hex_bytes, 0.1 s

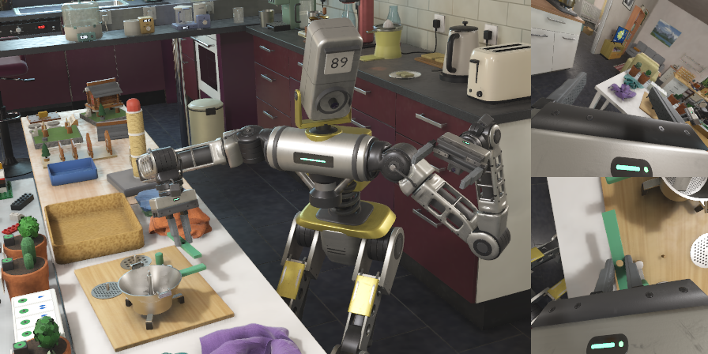R -246 778 1621, 18 94 -29, -85 1 -52, 20. L 355 552 1445, -66 12 -74, -74 -27 62, 110. Base. Camera 878, -2 36 93, 100 5 0

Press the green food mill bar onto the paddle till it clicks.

8CE8A4799800800800FFF800800800800800800000800800800
